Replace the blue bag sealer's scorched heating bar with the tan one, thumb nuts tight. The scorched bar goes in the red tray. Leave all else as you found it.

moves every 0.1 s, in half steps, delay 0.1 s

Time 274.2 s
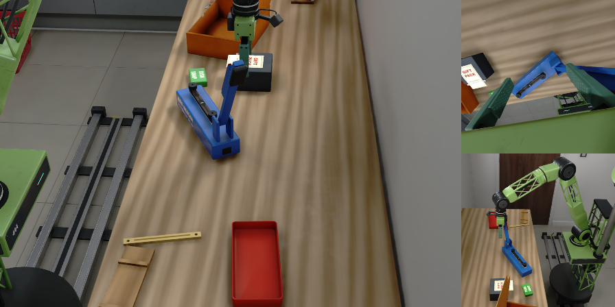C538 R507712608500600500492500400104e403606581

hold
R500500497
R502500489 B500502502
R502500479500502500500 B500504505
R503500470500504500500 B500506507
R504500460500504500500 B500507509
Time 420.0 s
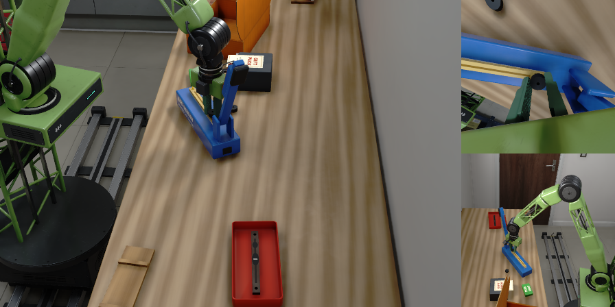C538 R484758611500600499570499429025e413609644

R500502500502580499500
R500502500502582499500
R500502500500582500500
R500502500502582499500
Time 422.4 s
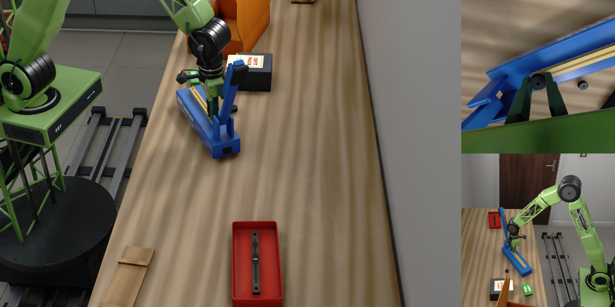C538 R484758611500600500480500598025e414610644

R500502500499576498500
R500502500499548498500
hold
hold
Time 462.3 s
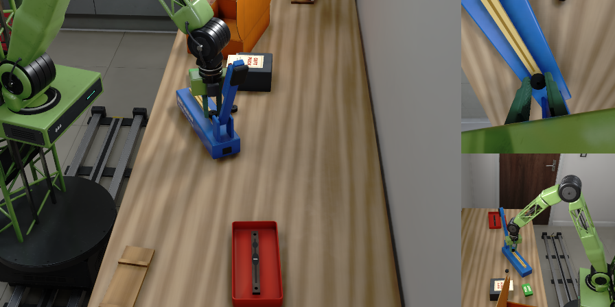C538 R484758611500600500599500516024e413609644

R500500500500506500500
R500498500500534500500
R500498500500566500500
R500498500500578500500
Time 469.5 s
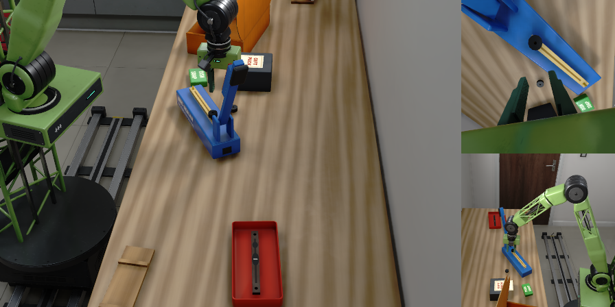C538 R491747626500600500401500517038e409605653

R523500553500424500500
R522502551500426500503
R521508546500426500500
R517514542500424500500
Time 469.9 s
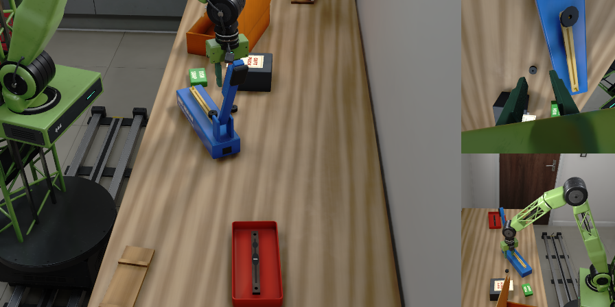C538 R496747637500600500408500460041e412606659

R514524534500424500500
R510534525501426502500
R505542514501426502500
R503550505502424499500
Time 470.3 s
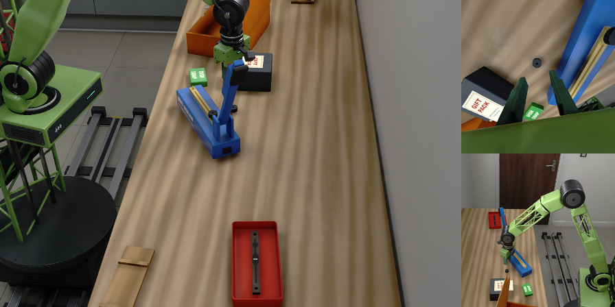C538 R498753644499600500445500417041e417608662

R501554502502424499500
R500554500500428500500
R500542500500444500500
R500528500500462500500
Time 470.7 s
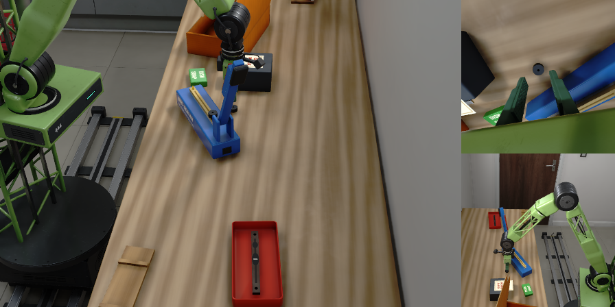C538 R499764644500600500496500400041e425613660

R500514500500480500500
hold
hold
hold
R499514498499500498496
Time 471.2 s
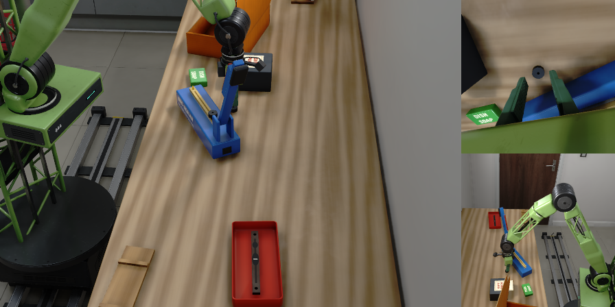C538 R499767644500600500509500400041e427614660

R499530498
R500540500
R500538500
R500528500
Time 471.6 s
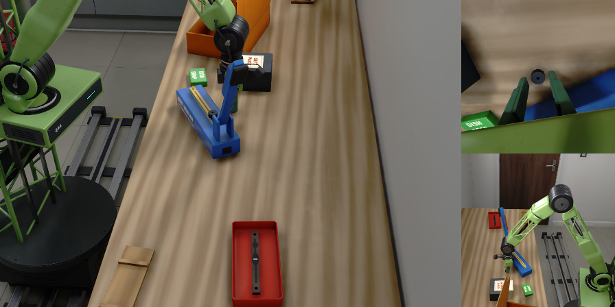C538 R498774644500600500509500400037e431617659

R500516500
R500506500
hold
R500500500500500500480
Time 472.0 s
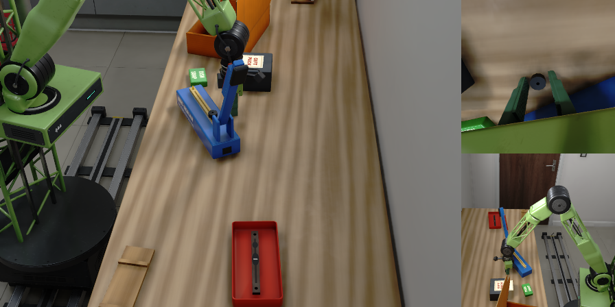C538 R498777644500600500509500400037e433619658

hold
hold
hold
hold
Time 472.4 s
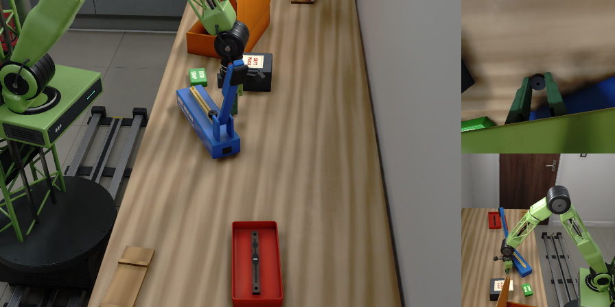C538 R498777644500600500509500400024e434619658

hold
R500500500500500500490
hold
hold
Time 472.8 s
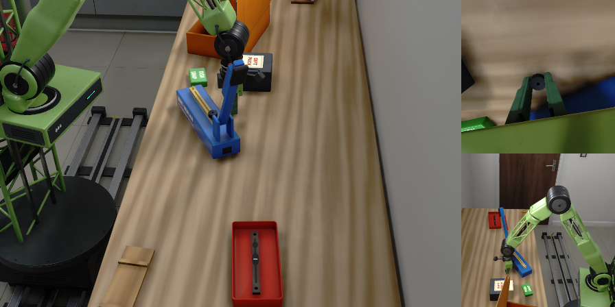C538 R498777644500600500509500400023e433619658

hold
hold
R500488500500494500500
R500476500500484500500
R500460500500464500500
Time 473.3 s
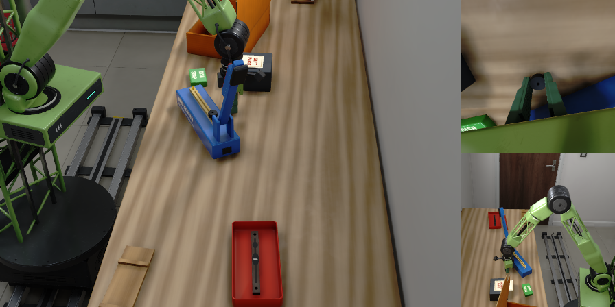C538 R498775644500600500513500401023e433618658

R500448500500444500500
R500438500500432500500
R500436500500428500500
R500438500500428500500
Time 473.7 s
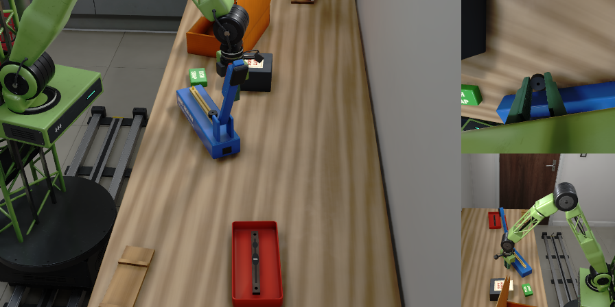C538 R499763644501600500554500416023e426613660

R497438500500428500500
R491446501500428500500
R481456504500428500500
R469468505500428500500
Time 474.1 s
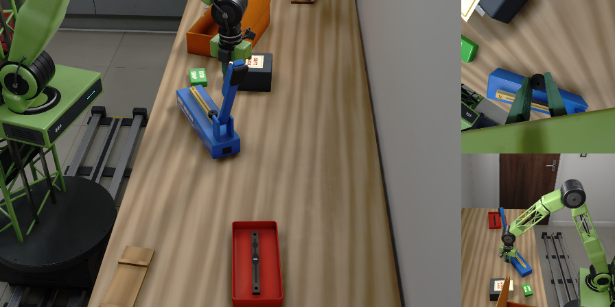C538 R497751644501600500590499456023e416608662

R456480507498428501500
R447490508498428501500
R440494509500428500500
R437498508501428502500
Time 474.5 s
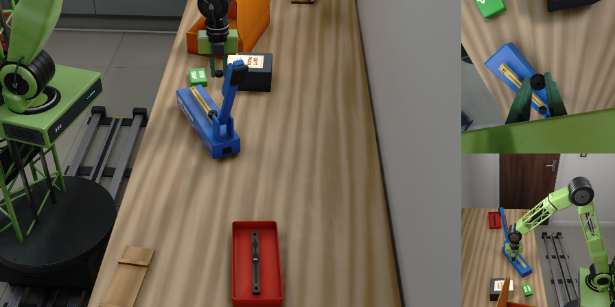C538 R487747646501600500600499510023e407603664

R438502510501428502500
R441506510500428500500
R444510508500428500500
R457522506500428500500
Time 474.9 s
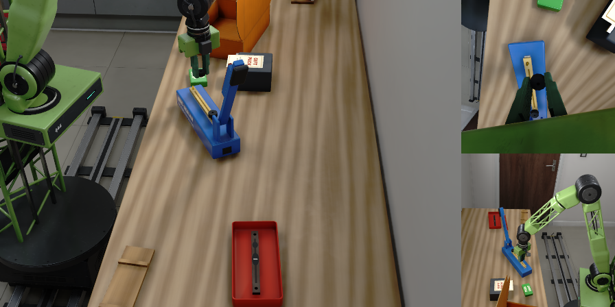C538 R473747648500600500580499560023e398599665

R473534504501432502500
R490534503500448500500
R497526500500466500500
R500514500500484500500
